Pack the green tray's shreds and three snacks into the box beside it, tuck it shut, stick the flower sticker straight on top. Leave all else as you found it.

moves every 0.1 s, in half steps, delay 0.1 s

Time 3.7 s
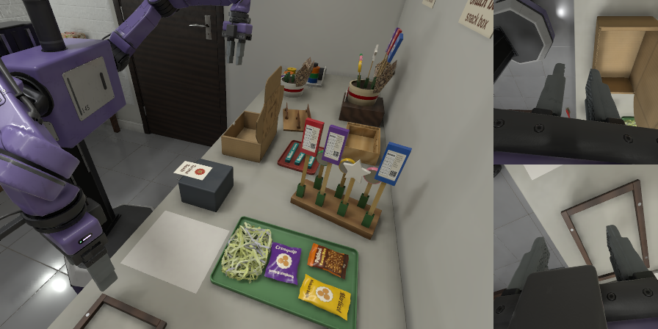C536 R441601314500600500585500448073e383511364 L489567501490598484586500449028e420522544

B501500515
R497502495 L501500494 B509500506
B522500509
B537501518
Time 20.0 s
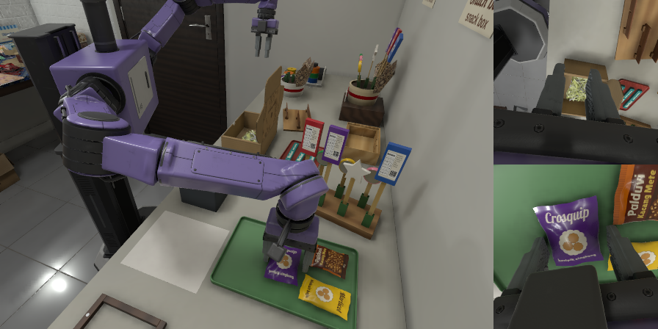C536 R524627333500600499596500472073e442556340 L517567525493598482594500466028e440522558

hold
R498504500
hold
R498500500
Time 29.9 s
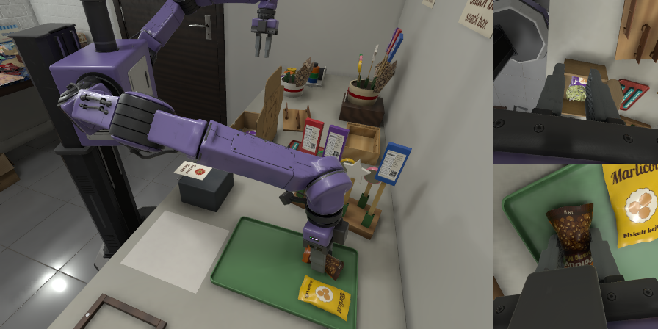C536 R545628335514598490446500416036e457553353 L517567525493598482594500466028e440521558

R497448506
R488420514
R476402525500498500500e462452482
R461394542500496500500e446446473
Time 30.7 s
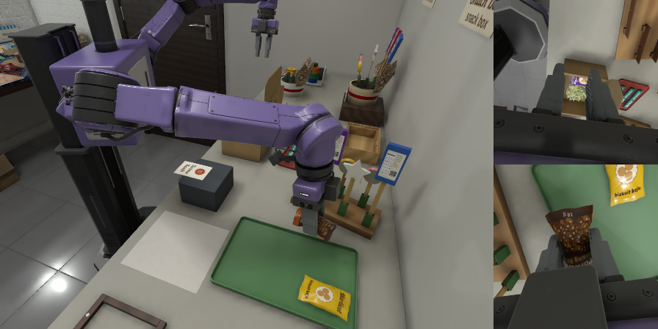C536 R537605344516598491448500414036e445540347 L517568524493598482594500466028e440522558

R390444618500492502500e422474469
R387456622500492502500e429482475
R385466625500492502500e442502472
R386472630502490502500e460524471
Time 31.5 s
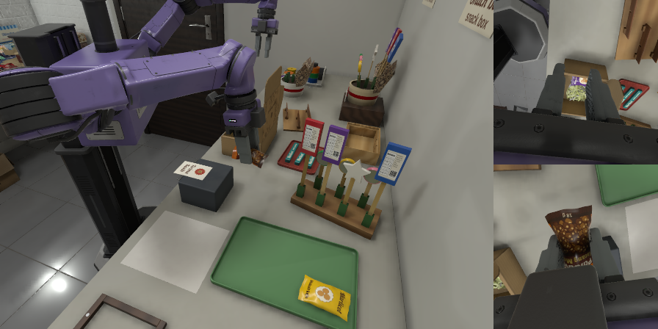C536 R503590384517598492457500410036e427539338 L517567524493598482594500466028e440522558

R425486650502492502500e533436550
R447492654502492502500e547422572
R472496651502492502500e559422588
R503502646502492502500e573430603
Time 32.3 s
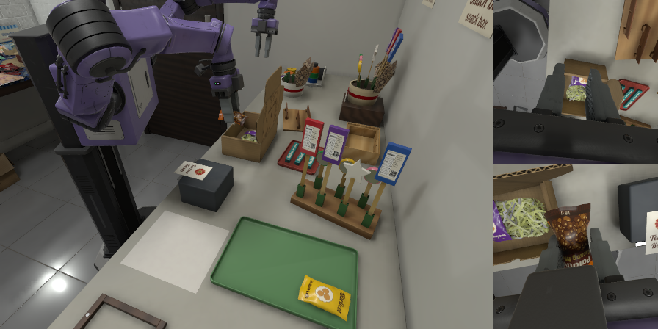C536 R493588430516598492464498407036e443520362 L517567525493598482594500466028e440521558

R563558603
R549570577
R534572554e546532552
R519554531
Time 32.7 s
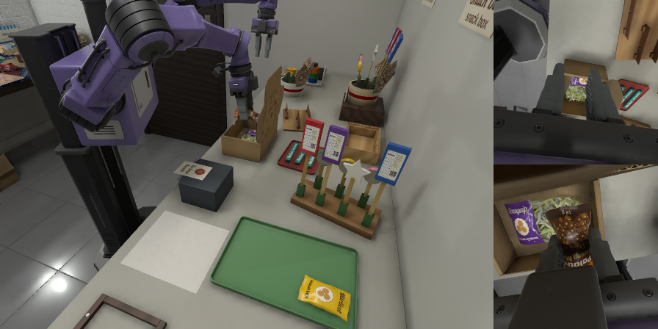C536 R504596447516598492465498406036e455521380 L517568525493598482594500466028e440521558

R510532516
hold
hold
hold
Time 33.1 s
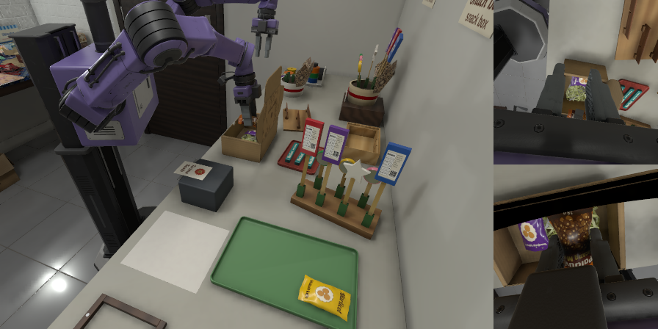C536 R506603451516598493465499406036e459524384 L517568525493598482594500466028e440522558

hold
R496532501502500500500
R493562505
R491586505502500500500e525530506
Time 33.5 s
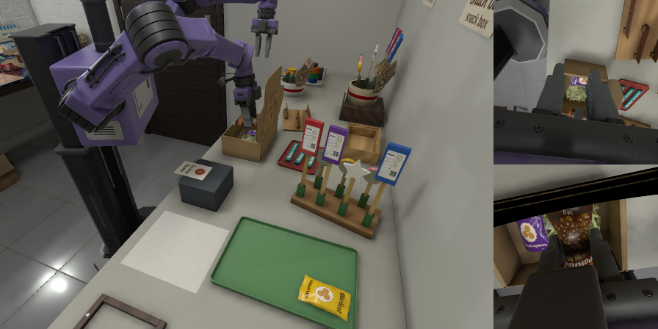C536 R506605451516598493465499406036e459524384 L517567525493598482594500466028e440522558

R493592505e529534509
R495586503e527534508
R498572502502500498528
R500546500
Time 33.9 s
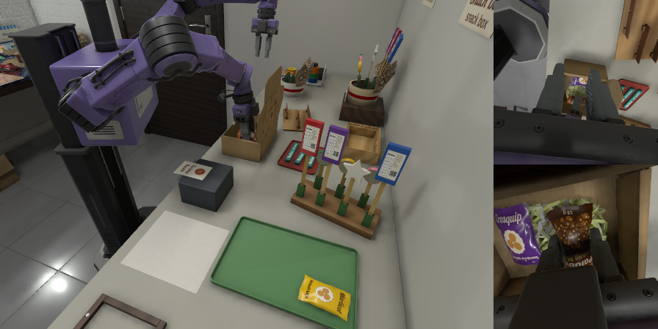C536 R505619452516599494465500406036e464529386 L517567525493598482594500466028e440521558

hold
hold
R500502500
hold
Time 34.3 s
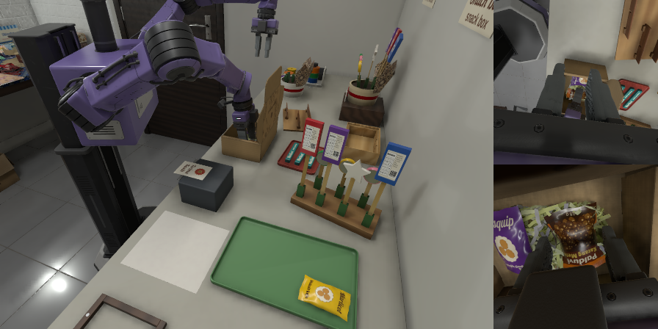C536 R505624452517598495465501406064e465531386 L517567525493598482594500466028e440521558

hold
hold
hold
hold
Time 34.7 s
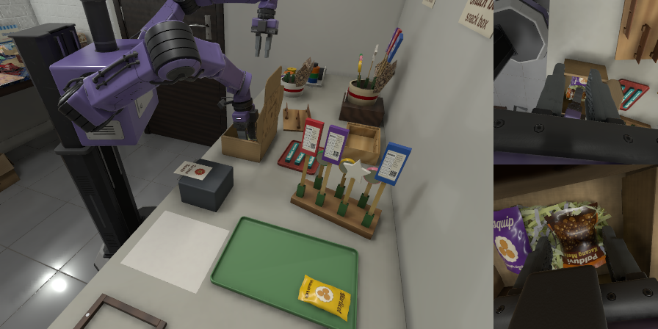C536 R505624452517598495465501406064e465531386 L517567525493598482594500466028e440521558

hold
R498466500
R494432501e480472489
R491398503e468460485
R486386500e462458482
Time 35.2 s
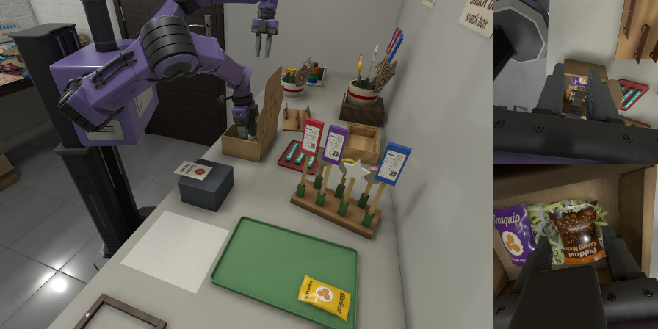C536 R505618452517598495465501406064e464529386 L517568525493598482594500466028e440521558

R479394478e457460465
R469410451e450466443
R457432416500502502500e439474413
R445450388e428488391
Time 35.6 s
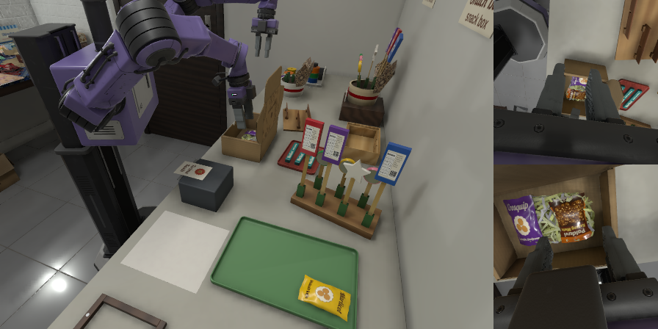C536 R501601448517598495465501406064e457523380 L517568525493598482594500466028e440522558

R440466367e417506373
R442478353498502502500e410526366
R462490344498504502500e410550366
R483498337e413572373
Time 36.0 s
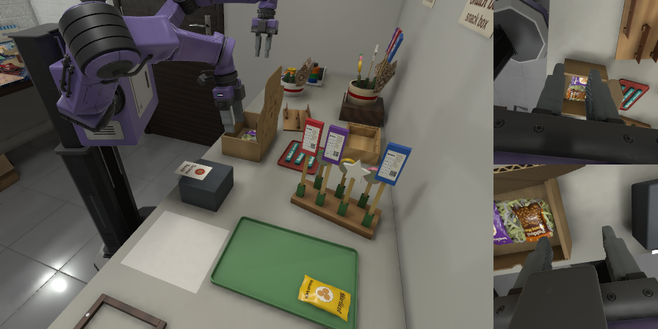C536 R492595427517598495464501407064e444522361 L517567525493598482594500466028e440522558

R510504336500504502500e421586388
R528510334e430594406
R544514337498504502500e445594426
R556518337498504502497
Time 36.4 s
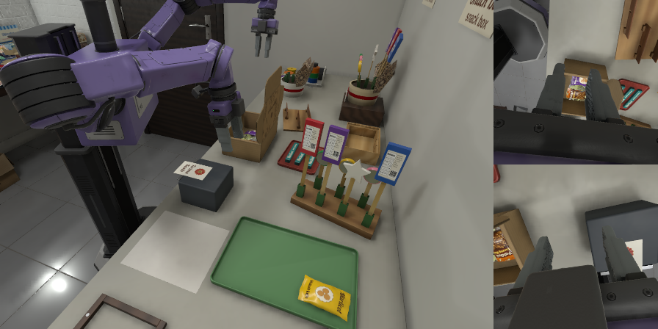C536 R494595400517598495462502407064e431535342 L517567524493598482594500466028e440522558

R566520340498504502497
R572520341498504500500
R577522344496504499500
R579524345496504499500
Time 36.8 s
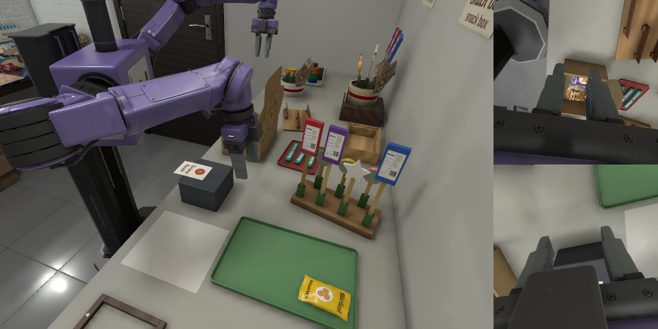C536 R505598375516599495460502408061e425548334 L517567525493598482594500466028e440521558

R583524347496504499500
R585524347498504500500e533500511
R587526348498504500500e546498517
R587526350e559494526
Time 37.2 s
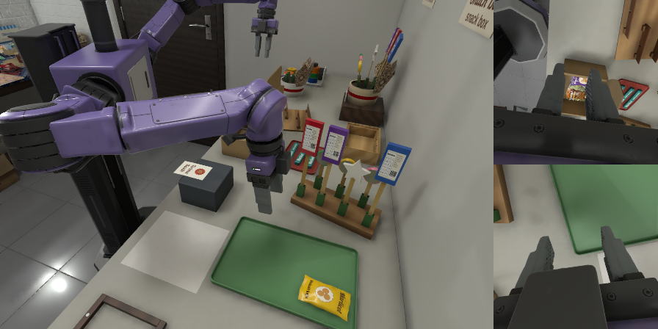C536 R518601351515599495459502409061e427550334 L517567525494598482594500466028e440521558

R584528351
R581530359
R570534379
R556534406
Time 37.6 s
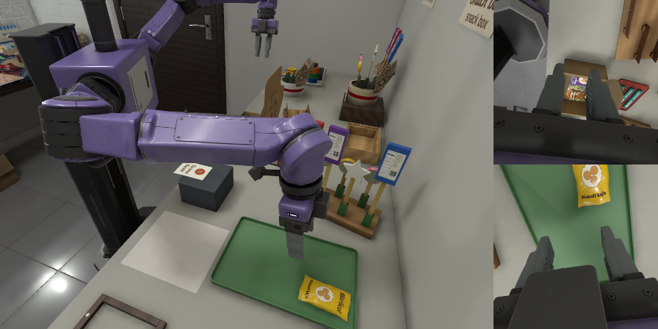C536 R531606328515599495458502409061e438548339 L517567524494598482594500466028e440521558

R536526441
R519514469
hold
hold
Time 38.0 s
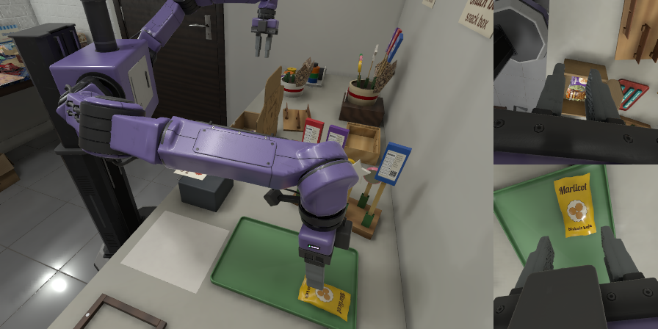C536 R537609319515599494458501409061e447551345 L517568524493598482594500466028e440521558

hold
hold
R511530492498500500500
R521556485
R525576484
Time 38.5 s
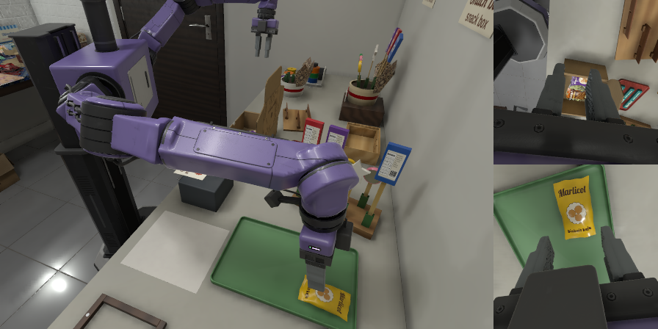C536 R537610318516599493458501409061e448551345 L517567525493598482594500466028e440521558

R523580485498500500500
R516574490
R509564495
R505542497
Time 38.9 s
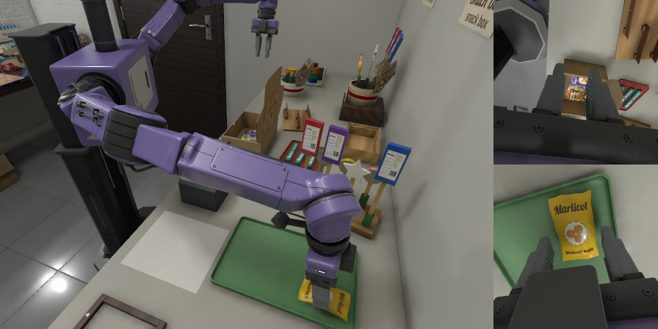C536 R541623316516599493458500409061e454557349 L517568524493598482594500466028e440521558

R502522498500500500469
R502508500
hold
hold
